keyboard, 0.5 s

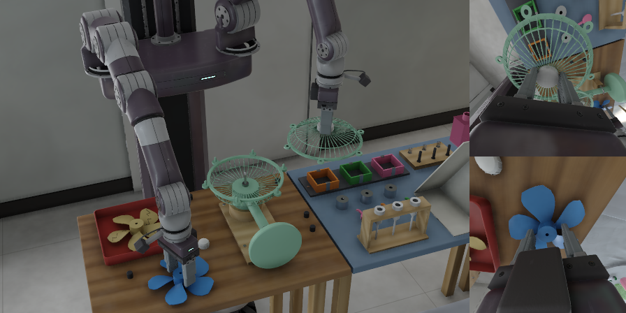R -156 1021 1015, 0 100 0, 68 0 -73, 54. L 221 825 1354, -1 100 1, -20 0 -98, 42. Base. Camera 1792, -2 56 83, 100 3 0

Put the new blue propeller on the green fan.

R> w1 x54 L> x10
